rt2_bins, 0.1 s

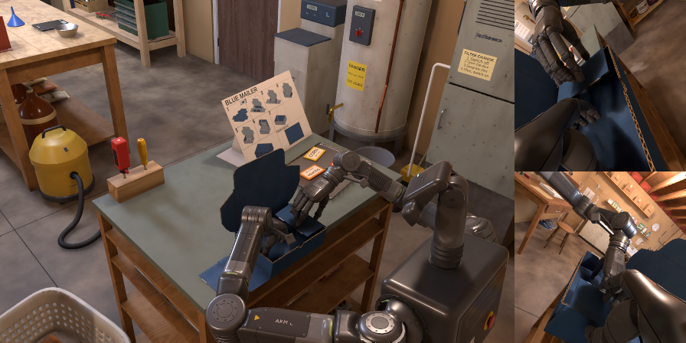R 500 -99 936, 4 34 -94, 11 93 34, 57, tips 15 17 125, 21 100 126, 4 79 126, -13 75 121, -28 90 109. L 528 31 876, 11 1 -99, -20 98 -1, 85, tips 14 4 124, 20 -95 125, 4 -96 125, -13 -96 122, -28 -97 106. Base. Camera -187 827 1874, 59 -59 -55, -70 -71 2

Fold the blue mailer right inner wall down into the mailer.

0 128 128 126 118 129 129 103 128 128 128 128 128 128 128 127 128 128 127 128 128 128 128 128 128 128 128 128 128 37 128 128 128 128 128 128 128 128 128 128 128 128 128 128 128 128 128 128
